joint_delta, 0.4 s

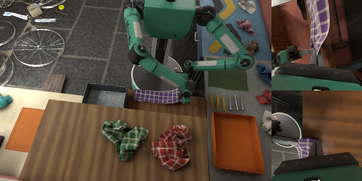R joints 94 -11 -116 68 -72 67 -33, 554 175 48, -7 1 -100, 96 29 -6, 3. L joints 62 50 -122 130 -44 -81 0, 475 172 38, 96 -21 -20, -10 41 -91, 3. Torso joints 583. Base. Camera 1162 -67 1277, -46 -7 -88, -13 99 -1

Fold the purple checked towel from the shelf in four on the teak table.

R498528540494530552323501 L585500468548586532333502 T498 B500500500
